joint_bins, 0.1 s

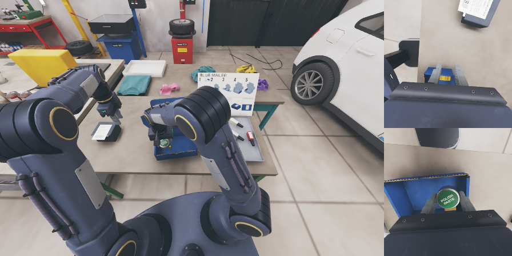R joints -52 51 -27 90 5 54 34, 444 45 993, 0 0 -100, 8 100 0, 54. L joints -28 36 -38 71 1 78 -99, 542 233 1131, 0 0 -100, 100 -8 0, 32. Torso joints 580. Base. Camera 48 -16 1588, 61 -14 -78, -23 -97 0

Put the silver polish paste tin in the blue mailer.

132 136 130 129 129 119 126 107 128 128 128 128 128 128 128 73 128 128 128 128
